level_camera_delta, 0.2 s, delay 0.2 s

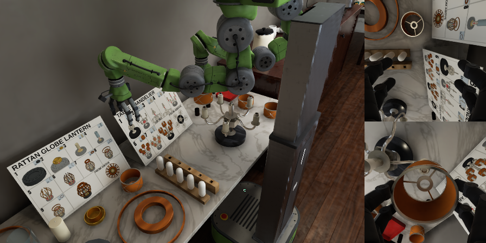R 53 635 1129, 1 100 1, -100 1 -8, 85, tips 19 -51 147, 18 49 147, -18 48 147, -18 -49 147. L -288 596 895, 0 100 0, -73 0 69, 100, tips 18 58 147, 18 -58 147, -18 -58 147, -18 58 147. Base. Camera 923, -5 58 81, 100 8 0

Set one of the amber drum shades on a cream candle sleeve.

R504514479499500499485t500509501i500486500m500484500r500516500 L500500501500500500501t500500500i500500500m500500500r500500500 B500500500
